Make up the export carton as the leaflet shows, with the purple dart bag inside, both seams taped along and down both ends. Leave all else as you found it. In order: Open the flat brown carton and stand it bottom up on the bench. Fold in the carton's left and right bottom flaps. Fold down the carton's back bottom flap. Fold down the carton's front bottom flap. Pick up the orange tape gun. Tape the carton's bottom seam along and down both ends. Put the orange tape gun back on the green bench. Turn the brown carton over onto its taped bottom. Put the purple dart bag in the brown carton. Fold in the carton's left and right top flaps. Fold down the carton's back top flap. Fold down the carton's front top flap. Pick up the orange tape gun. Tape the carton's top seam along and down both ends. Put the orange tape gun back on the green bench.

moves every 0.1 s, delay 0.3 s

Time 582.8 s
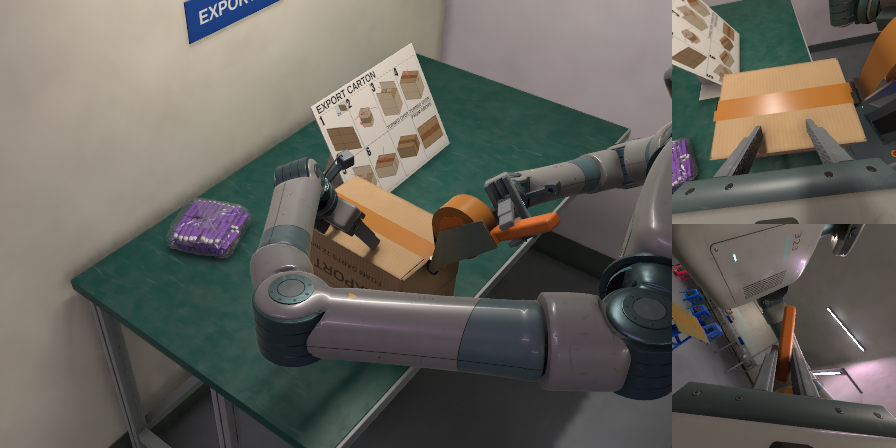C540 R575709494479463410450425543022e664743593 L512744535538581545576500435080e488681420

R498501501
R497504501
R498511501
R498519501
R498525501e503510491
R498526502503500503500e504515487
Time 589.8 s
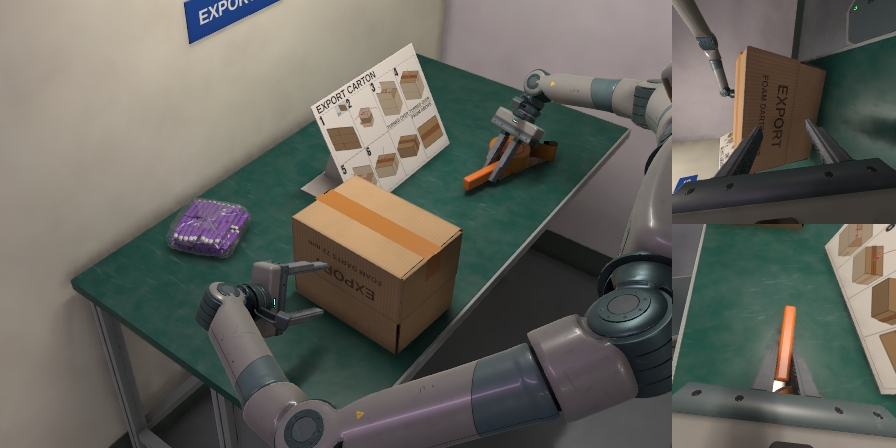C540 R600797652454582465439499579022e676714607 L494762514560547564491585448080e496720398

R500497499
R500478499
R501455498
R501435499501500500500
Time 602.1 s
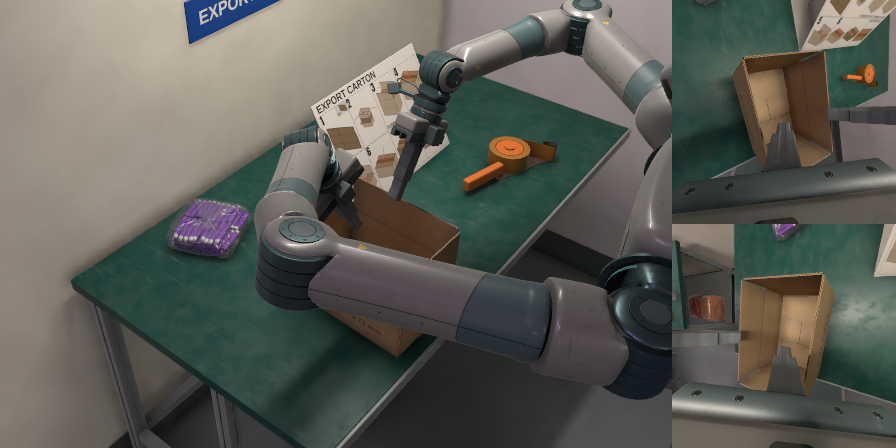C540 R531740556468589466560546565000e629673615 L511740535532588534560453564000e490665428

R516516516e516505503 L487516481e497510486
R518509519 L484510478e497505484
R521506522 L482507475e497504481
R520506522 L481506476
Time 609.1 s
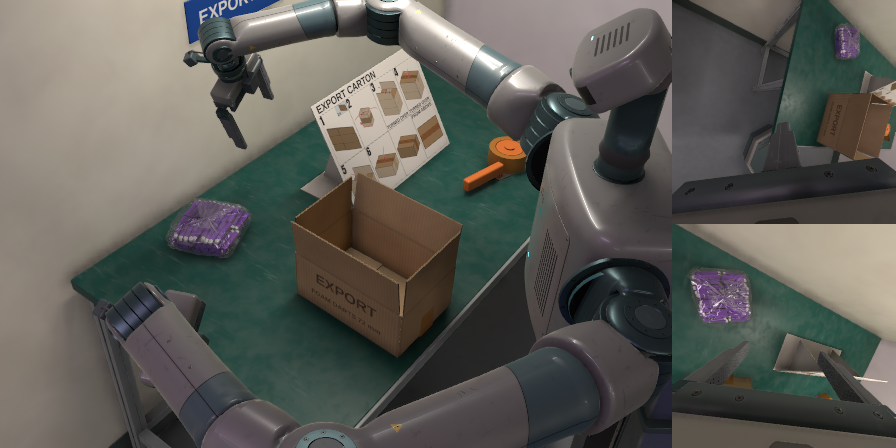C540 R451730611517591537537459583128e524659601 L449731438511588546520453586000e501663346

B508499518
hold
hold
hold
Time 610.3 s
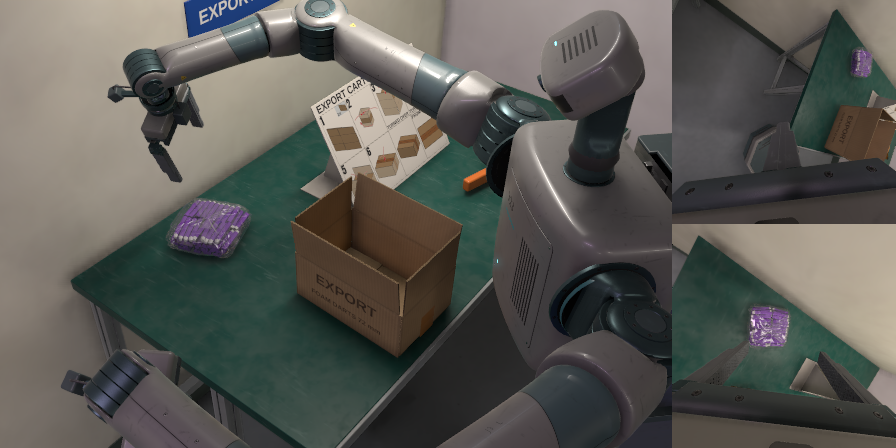C540 R422733587511591539525459588128e495661589 L445731416504588547507453588000e510663333

R502563499
R502562499
R502560500
R502558500500499500500e491529486
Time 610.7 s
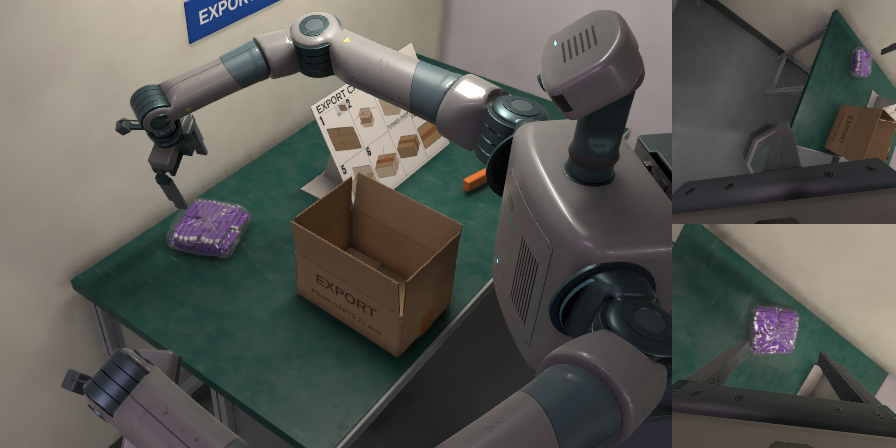C540 R422753588511591540524459588128e494670588 L445731416504588547507453588000e510663333

R502555500
R502550500
R503543504
R503536508499500501500
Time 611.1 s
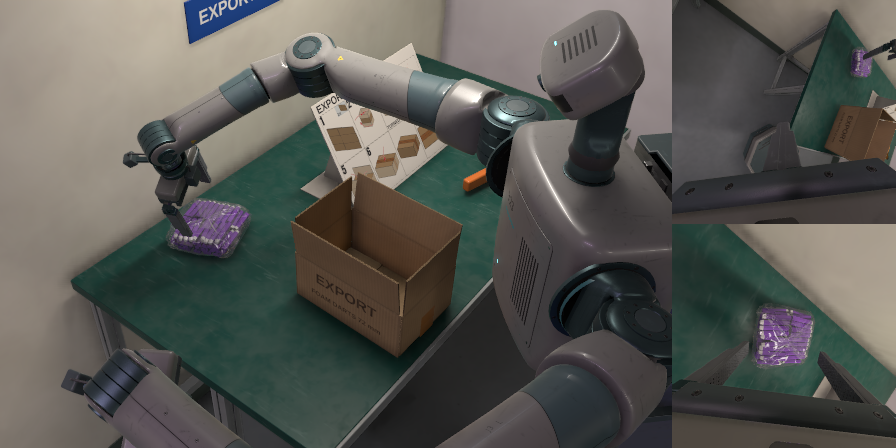C540 R422772588511591540523459588128e492680586 L445731416504588547507453588000e510663333

R504528511497500502500
R504521512494500502500
R504515511491500503500
R504512509490499503500
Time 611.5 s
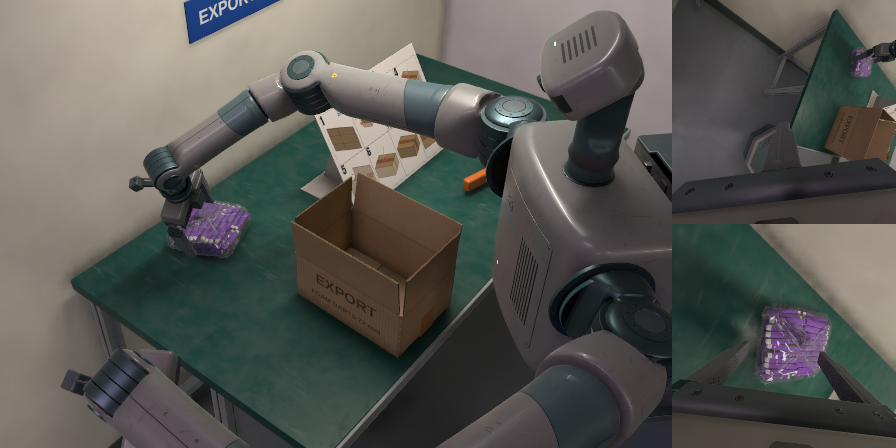C540 R423787589511591540522459588128e490687583 L445731416504588547507453588000e510663333

R503507507492500503500
hold
R501502502497500501500
hold
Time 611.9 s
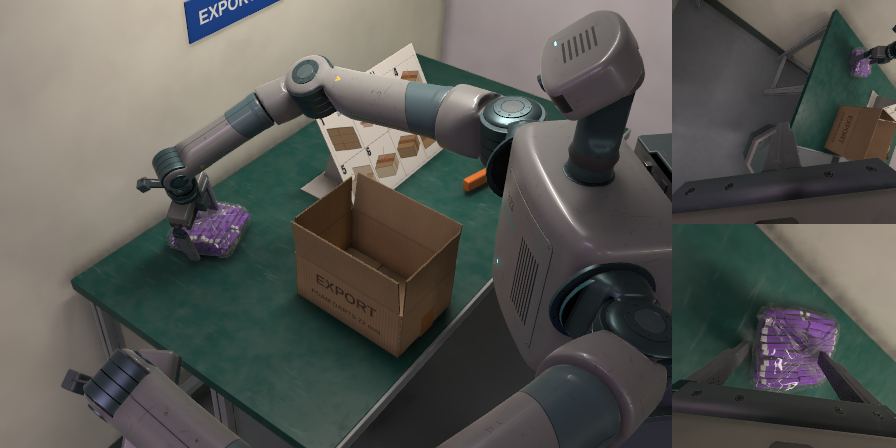C540 R424793592509594533523466591128e493690586 L445731416504588547508453588000e510663333

R502502501
hold
R502501501499500500460
R503500502493500501460
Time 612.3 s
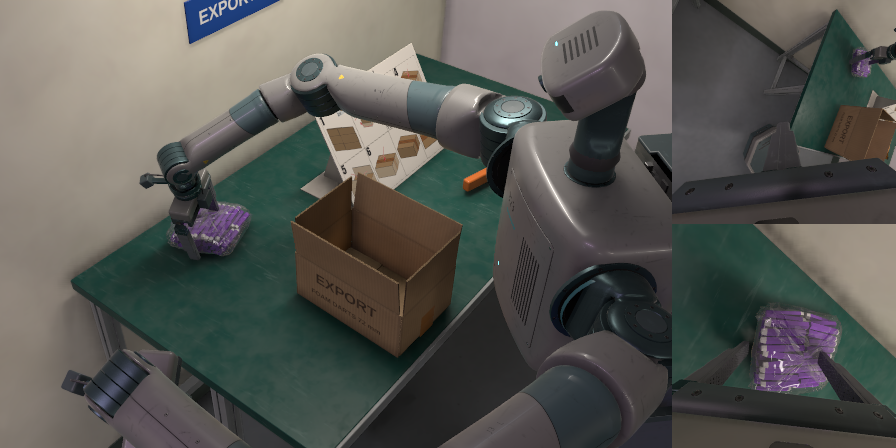C540 R423793593507595529523470593128e494691587 L445731416504588547507453588000e510663333

R503497504484500503490
R504495506476500505494
R504492508472500507500
R504490508470500508500
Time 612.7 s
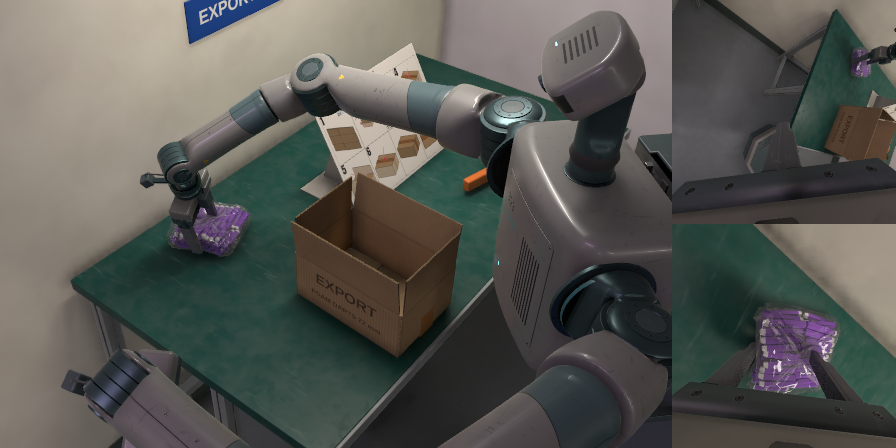C540 R424793593507596529523471593090e495691588 L445731416504588547508453588000e510663333

R503490508469500508500
R503490508468500508500
R503489509469500508500
R503491507475500507500
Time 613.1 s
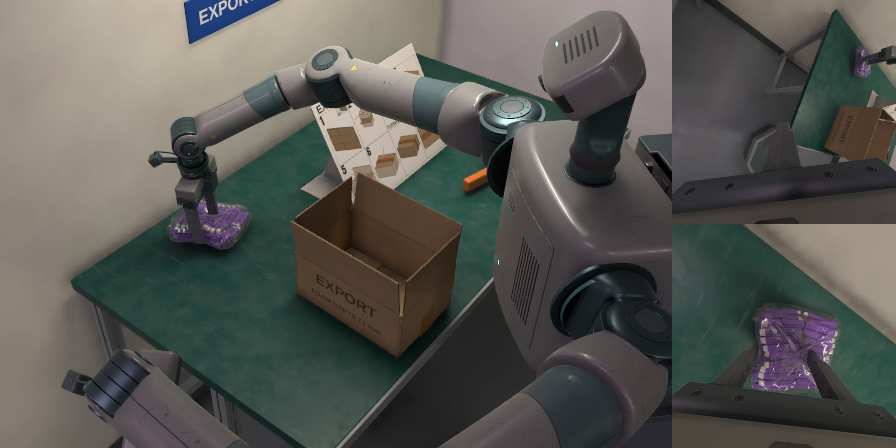C540 R424791595501600504524495597086e502691596 L445731416504588547508453588000e510663333

R502495504483500505500
hold
hold
hold
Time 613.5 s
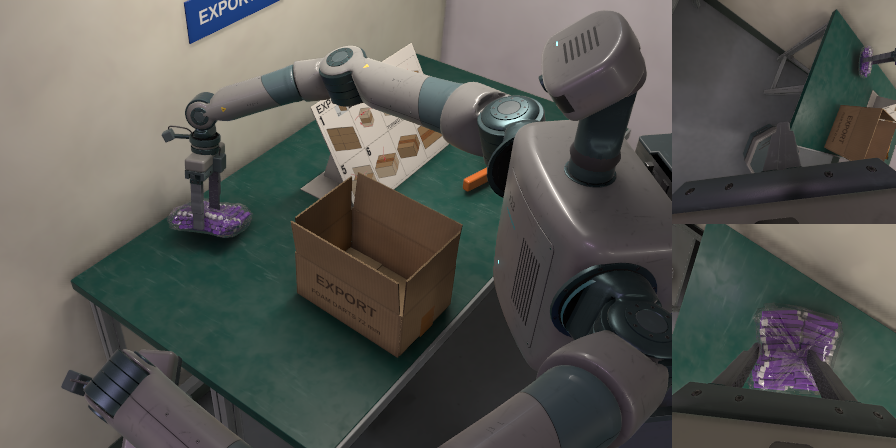C540 R425787598494597475524526594086e509694602 L445731416504588547507453588000e510663333

hold
hold
R505506508498500500490
R507509516498500500490
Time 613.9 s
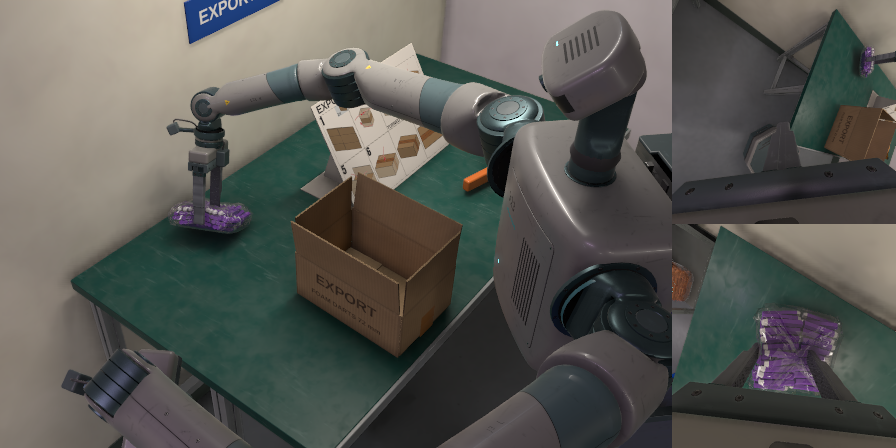C540 R425786599491595468523533592086e510695602 L445731416504588547508453588000e510663333

R507510516498500500490
R506508511499499500490
R505507506499499500490
R504506503500500500490
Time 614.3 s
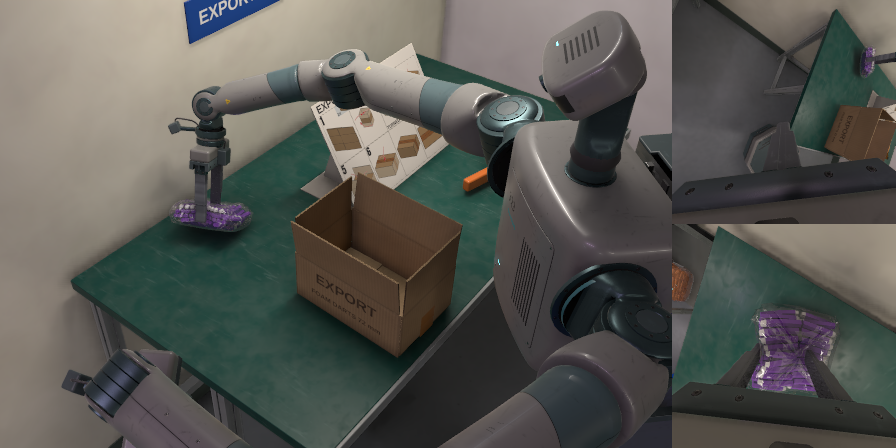C540 R425787601491594468523533591071e509695602 L445731416504588547508453588000e510663333

R503507502500500499490
R503506502500500499490
R503506502500500499490
R503506502500500500490
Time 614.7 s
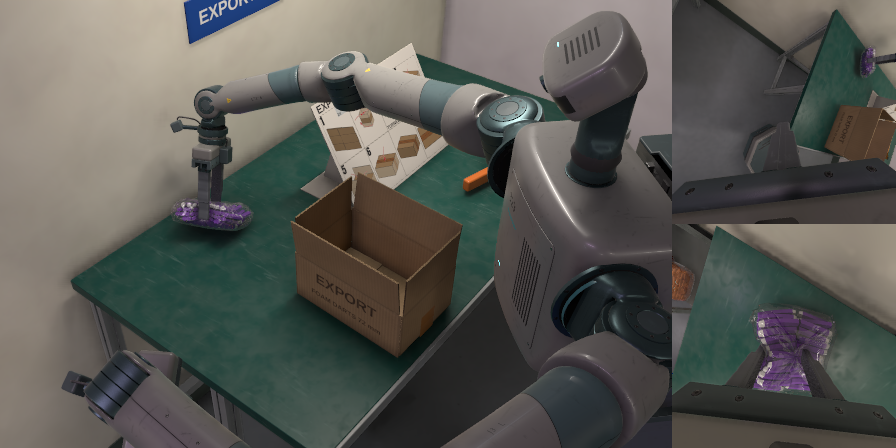C540 R426787603491594467523534591063e509696601 L445731416504588547507452588000e510663333

R503506502500500500490
R504506502500500500490
R503506502500500500490
hold
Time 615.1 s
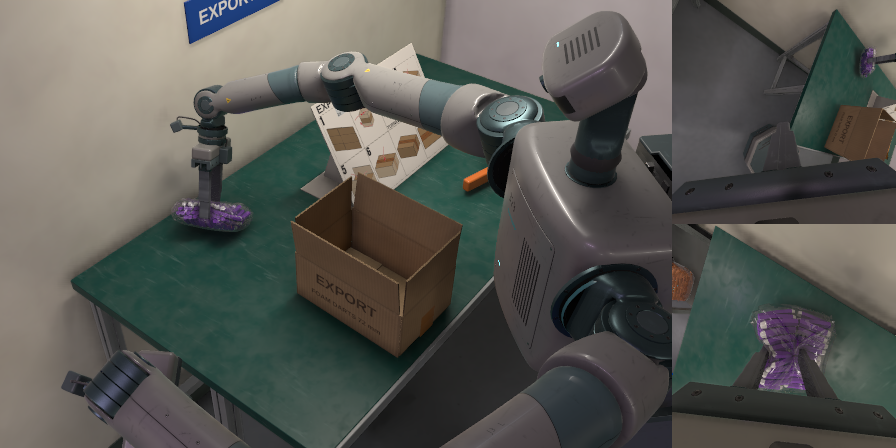C540 R426787603491594467523534591051e509697601 L445731416504588547507452588000e510663333

hold
hold
R503498502502499499493
R503489501505499498504
R503482501510500497505
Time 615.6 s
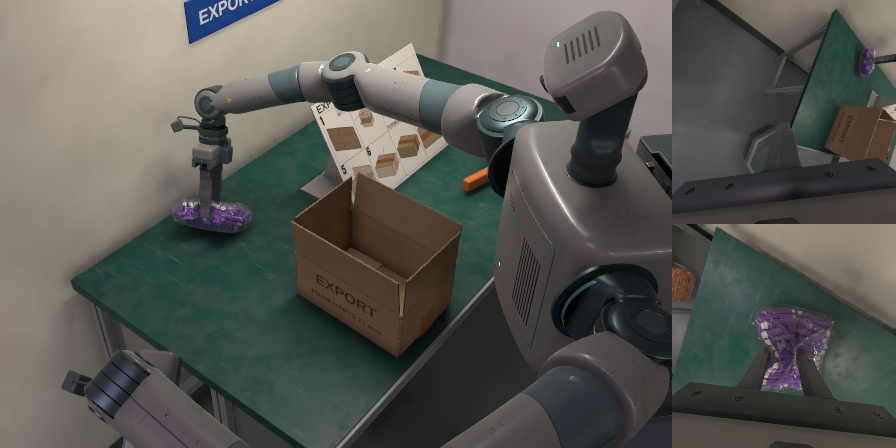C540 R426787603491594467523534591047e509697601 L445731416504588547508452588000e510663333

R502479499515500496500
R502478497522500494500
R501476496528499493500e486471493
R501473494531499493500
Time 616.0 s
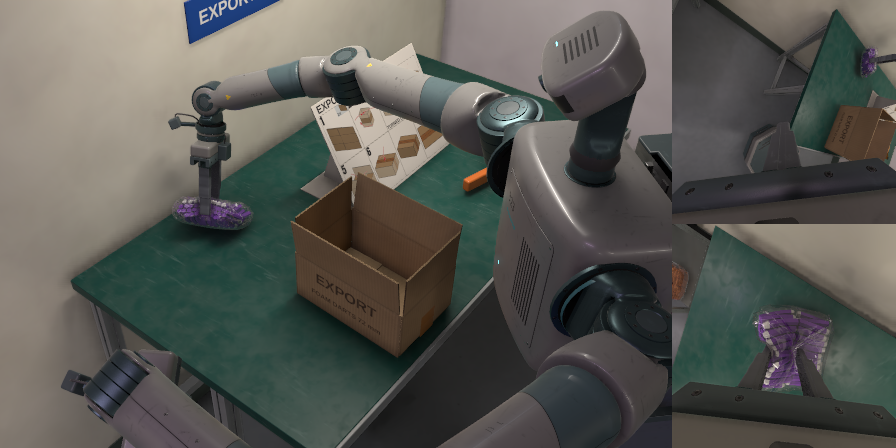C540 R426784603493596472523529593044e510694603 L445731416504588547507453588000e510664333

R500470493531498493500
R500462492527495494500
R501453489521492496500
R502442487513488497500
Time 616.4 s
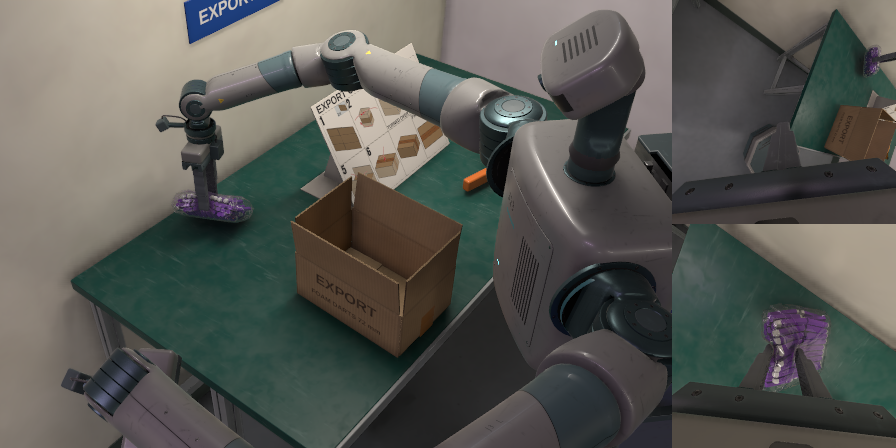C540 R426777602500600499524501597042e509685603 L445731417504588547508453588000e510663333

R504434484506484498500
R504428482501482499500
R505426481498480499500
R505425480497479499500e507472504
